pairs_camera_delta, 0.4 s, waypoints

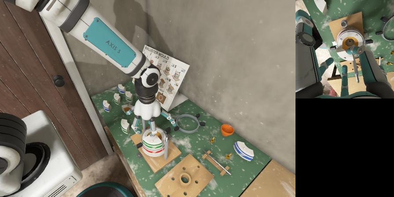R 3 115 595, 4 76 65, 81 36 -46, 158, tips 0 -115 132, 21 -7 146, 63 87 136, -25 35 147, -41 -13 147. Base. Camera 645, -6 -75 -66

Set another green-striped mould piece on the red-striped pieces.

position x=-76 y=-76 z=+35 rotation rx=-1.3 ry=+19.5 rz=+18.3 thumb thumb_x=+0 thumb_y=+0 thumb_z=+0 index index_x=+0 index_y=+0 index_z=+0 middle middle_x=+0 middle_y=+0 middle_z=+0 ring ring_x=+0 ring_y=+0 ring_z=-1 little little_x=+0 little_y=+0 little_z=+0 | base forward=+0 left=-1 turn_left=+0.0
